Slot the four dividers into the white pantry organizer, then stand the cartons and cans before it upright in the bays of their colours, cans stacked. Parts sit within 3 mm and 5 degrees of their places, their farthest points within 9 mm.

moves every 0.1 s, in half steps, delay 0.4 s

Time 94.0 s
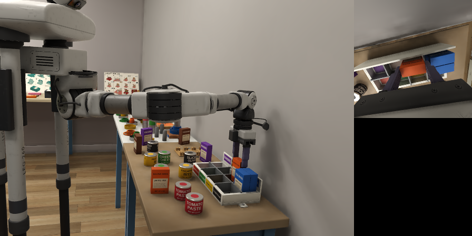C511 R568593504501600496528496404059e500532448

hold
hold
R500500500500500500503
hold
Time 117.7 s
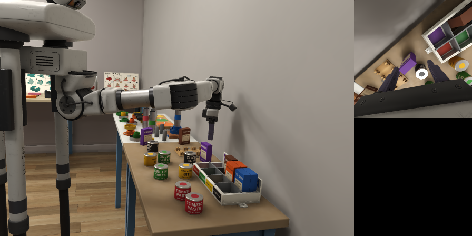C511 R547585567500600499482499402073e512529482

R459502603501528502500
R461502604503528501500
R461502602502526499500
R461502602502526499500
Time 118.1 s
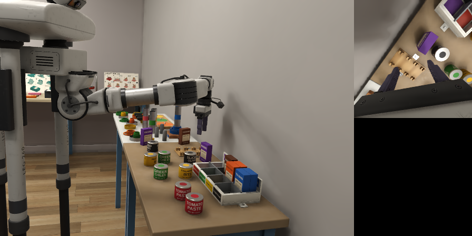C511 R539585589500600499462499407073e513528501

R461504602500528500500
R463504601500528500500
R465502597502526499500
R467500586502522499500
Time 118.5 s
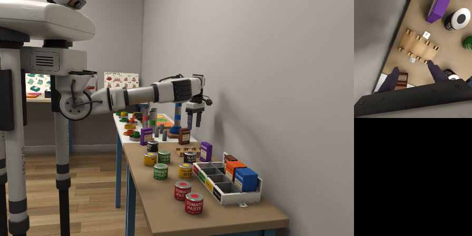C511 R530585611499600500444500417073e509529522

R477500563502516499500
R486500538502510499500
R495500518
hold
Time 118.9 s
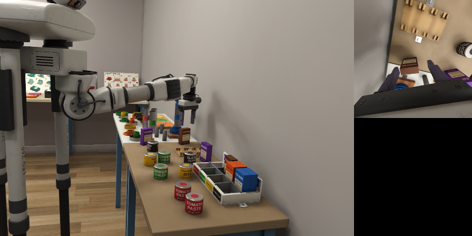C511 R523586633499600500428500430073e499531544

R500500500500500500500
hold
hold
R507508496499502498500
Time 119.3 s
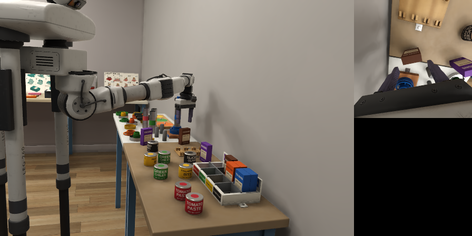C511 R520586640500600501424500435073e491532554

R512518490
R511530491
R507536496
R502540499
R500538500500500500484
R500528500
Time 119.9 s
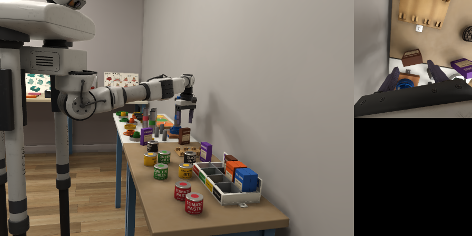C511 R522589638500600500423500436073e493533553

R500514500
hold
hold
hold
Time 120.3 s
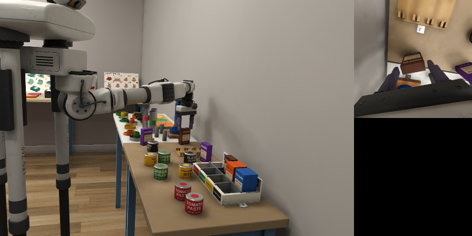C511 R522596638500600500424500436073e493536553

hold
hold
R500486500
R500470500
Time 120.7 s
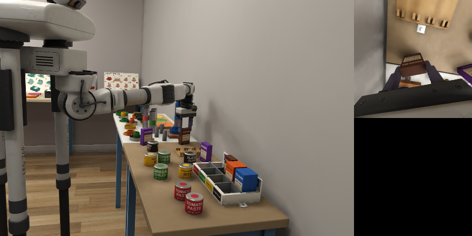C511 R522598638500600500424500436059e493537553

R501442494500490500500
R503422486500480500500
R509412466500474500500
R513418444500470500500
R520436420500470500500
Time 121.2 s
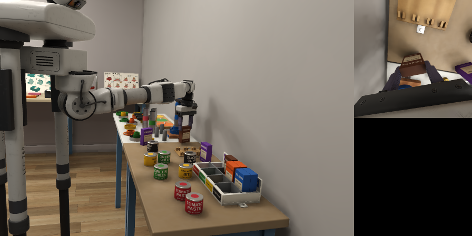C511 R522594638500600500424500435059e493536553

R523458404500470500500
R525478395498472501500
R525490395499476503500
R526498393499478503500
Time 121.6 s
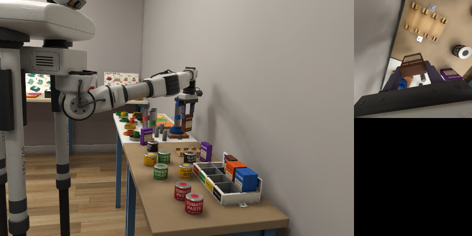C511 R524575627501600500441501419059e500525540

R527500392500476500500e528506393
R526502393500476500500
R526502393498476501500
R526502393498476501500
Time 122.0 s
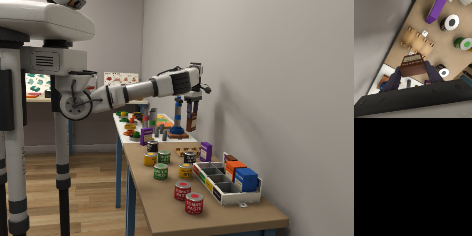C511 R529571607500600500455500411059e507522523

R527500394500478500500
R527500394500478500500
R527500394498476501500
R525502395498476501500
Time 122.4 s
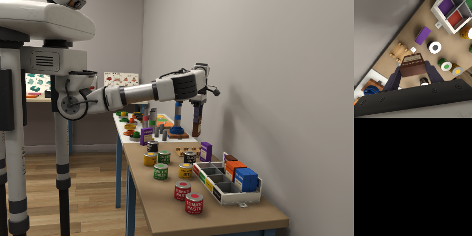C511 R534572584500600500472500404059e512523500

R525502395498478501500
R526500393500478500500
R526500393500480500500
R525504395498480501500
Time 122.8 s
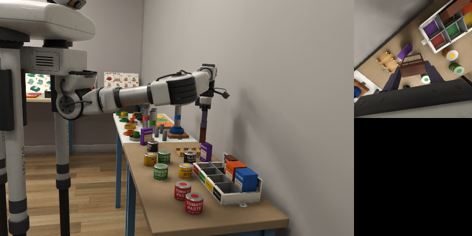C511 R540572561500600500489500401059e511524479

R526510397498480501500
R524520405500478500500
R520526418500476500500
R513528446500478500500
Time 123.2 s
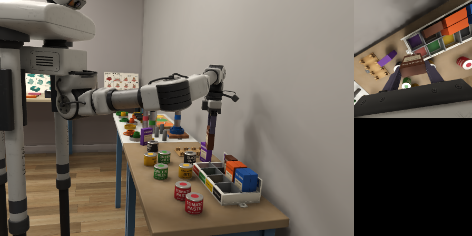C511 R545572538500600501505501400059e505526460

R505526475500482500500
R503518493
R501506497498498501500
hold
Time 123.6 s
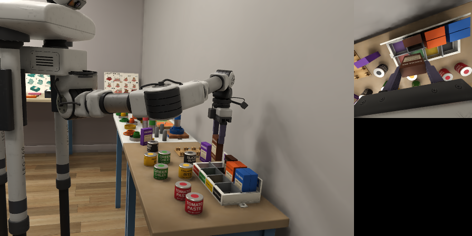C511 R549577519499600501522501402059e499530447

hold
hold
R512500504497500499500
R525502510493500497500
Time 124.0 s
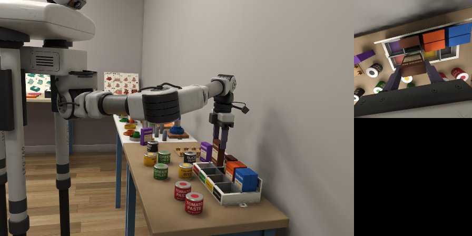C511 R550580517499600500528501404059e498532445

R532508513493500497500
R531512511493500497500
R520516506494500499500
R509518503
R501520502
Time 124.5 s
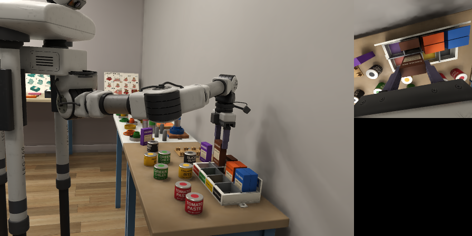C511 R552580518500600498528498404059e500531447

R500524500
R499532498
R499538498
R499540498503500501500
